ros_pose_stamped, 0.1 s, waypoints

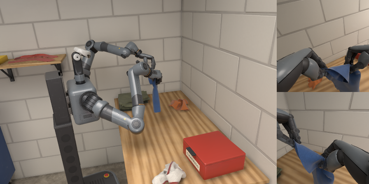R 544 -130 352, 22 55 -81, 97 -20 13, 0, tips 16 36 125, 24 53 126, 6 52 126, -13 49 121. L 565 -30 410, 7 -40 -91, -95 24 -18, 0, tips 15 -37 124, 24 -50 125, 6 -52 126, -13 -47 121. Base. Camera -79 -1425 844, 33 87 -37, 92 -38 -6
right_pose: {position: {x: 0.5440, y: -0.1301, z: 0.3525}, orientation: {x: -0.724, y: -0.616, z: -0.274, w: 0.147}}
right_gripper: {position: 0.0000}
right_thumb: {thumb_x: 0.0162, thumb_y: 0.0362, thumb_z: 0.1245}
right_index: {index_x: 0.0240, index_y: 0.0527, index_z: 0.1256}
right_middle: {middle_x: 0.0056, middle_y: 0.0516, middle_z: 0.1265}
right_ring: {ring_x: -0.0127, ring_y: 0.0487, ring_z: 0.1213}
left_pose: {position: {x: 0.5652, y: -0.0298, z: 0.4100}, orientation: {x: 0.586, y: -0.783, z: 0.185, w: 0.097}}
left_gripper: {position: 0.0000}
left_thumb: {thumb_x: 0.0153, thumb_y: -0.0367, thumb_z: 0.1240}
left_index: {index_x: 0.0238, index_y: -0.0504, index_z: 0.1249}
left_middle: {middle_x: 0.0056, middle_y: -0.0522, middle_z: 0.1259}
left_ring: {ring_x: -0.0126, ring_y: -0.0474, ring_z: 0.1213}
base: {forward: 0.0000, left: 0.0000, turn_left: 0.000}

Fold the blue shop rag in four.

right_pose: {position: {x: 0.5336, y: -0.0961, z: 0.3511}, orientation: {x: -0.708, y: -0.639, z: -0.265, w: 0.142}}
right_thumb: {thumb_x: 0.0233, thumb_y: 0.0800, thumb_z: 0.0999}
right_index: {index_x: 0.0220, index_y: 0.0258, index_z: 0.1116}
right_middle: {middle_x: 0.0056, middle_y: 0.0354, middle_z: 0.1165}
right_ring: {ring_x: -0.0131, ring_y: 0.0479, ring_z: 0.1210}
left_pose: {position: {x: 0.5499, y: 0.0122, z: 0.4029}, orientation: {x: 0.564, y: -0.801, z: 0.167, w: 0.114}}
left_thumb: {thumb_x: 0.0229, thumb_y: -0.0792, thumb_z: 0.1005}
left_index: {index_x: 0.0218, index_y: -0.0248, index_z: 0.1120}
left_middle: {middle_x: 0.0056, middle_y: -0.0372, middle_z: 0.1176}
left_ring: {ring_x: -0.0131, ring_y: -0.0481, ring_z: 0.1211}
base: {forward: 0.0000, left: 0.0000, turn_left: 0.001}
